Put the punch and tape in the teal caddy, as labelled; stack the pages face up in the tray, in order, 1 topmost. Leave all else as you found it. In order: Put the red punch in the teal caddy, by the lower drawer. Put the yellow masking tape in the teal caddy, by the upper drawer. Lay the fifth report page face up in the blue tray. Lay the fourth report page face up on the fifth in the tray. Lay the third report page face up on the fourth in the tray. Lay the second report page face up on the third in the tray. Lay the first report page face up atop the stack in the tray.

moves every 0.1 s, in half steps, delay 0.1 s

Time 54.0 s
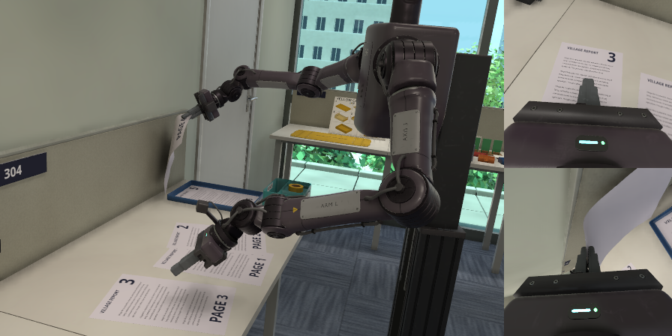C514 R447572692427552455544585527002e561526683 L467629506426567499498500600000e582560463

R600532498509494485500
R600528497508494487500e579516525
R589540503508496489500
R574554508506498489500
R563564512506500489500
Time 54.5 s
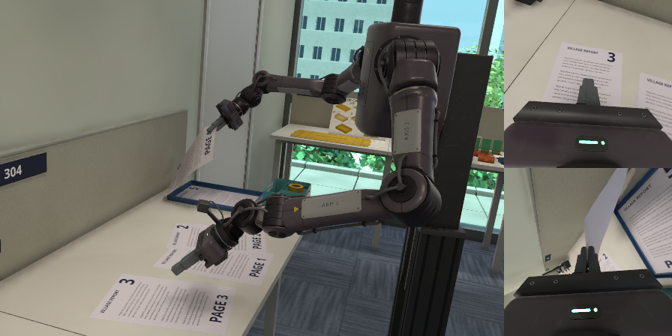C514 R471584694435563457553577535002e582530689 L467628506426567499498500600000e581560464

R558568517506502491500
R556568517503504494500
R556566517503504496500
R558566517502504498500
R556566517500504498500
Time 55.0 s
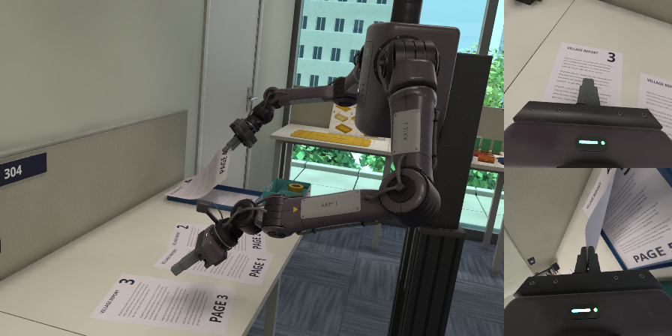C514 R486603699438568461558573536002e592532690 L467628506426567499498500600000e581560464

R550564514500506498500
R542562512
R540562514502504500500
R538560513500506502500
R537554511
